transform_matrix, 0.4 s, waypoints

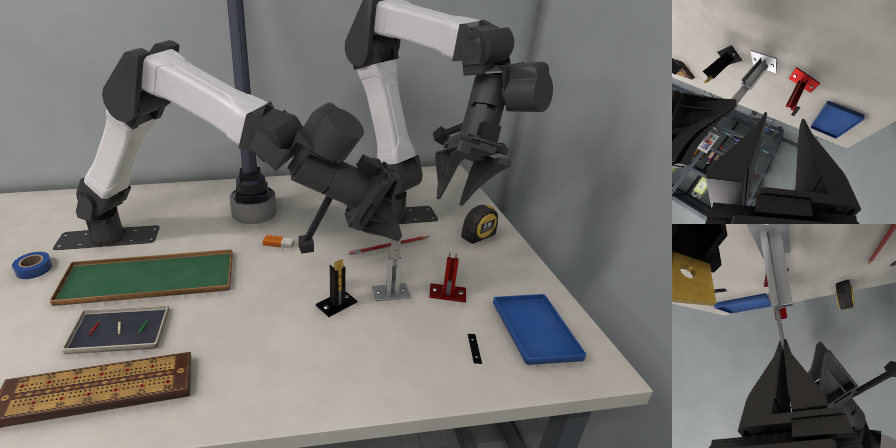R 324 237 125, 2 87 -50, -100 2 -2, 2. L 261 351 154, 46 -33 -82, 13 94 -30, 40. Camera 967 58 548, -85 11 -52, 13 99 -1
right matrix: 0.005 -1.000 0.022 0.324 -0.496 0.017 0.868 0.237 -0.868 -0.016 -0.496 0.125; gripper: 0.002
left matrix: -0.876 0.132 0.464 0.261 -0.032 0.944 -0.329 0.351 -0.481 -0.302 -0.823 0.154; gripper: 0.040

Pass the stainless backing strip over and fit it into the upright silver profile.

right matrix: -0.012 -1.000 0.012 0.325 -0.496 0.017 0.868 0.236 -0.868 0.005 -0.496 0.096; gripper: 0.000
left matrix: -0.876 0.131 0.464 0.261 -0.032 0.944 -0.329 0.351 -0.481 -0.303 -0.823 0.154
